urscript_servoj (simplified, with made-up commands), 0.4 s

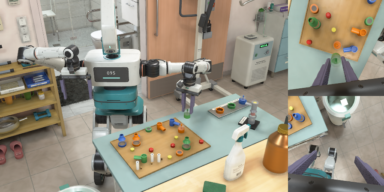R joints 132 44 -95 117 -51 98 -106, 321 -160 226, 0 0 -100, 1 -100 0, 128. L joints 85 94 -61 120 -77 110 -2, 303 438 131, 0 0 -100, -50 -86 0, 36. Torso joints 246. Base. Camera 1713 281 1030, -87 -5 -50, -5 100 -2
right: servoj([2.3090, 0.7645, -1.6511, 2.0370, -0.8980, 1.7113, -1.8503])
right: rq_move(0)
left: servoj([1.4883, 1.6444, -1.0705, 2.0875, -1.3486, 1.9240, -0.0412])
left: rq_move(184)
set_torso([0.246])
set_base([0.000, 0.000, 0.0000])

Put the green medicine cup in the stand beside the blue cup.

right: servoj([2.3109, 0.7636, -1.6500, 2.0351, -0.8967, 1.7138, -1.8505])
left: servoj([1.4130, 1.9411, -1.0710, 2.0366, -1.3559, 1.8577, -0.3848])
left: rq_move(194)
set_torso([0.245])
set_base([0.000, 0.000, 0.0001])
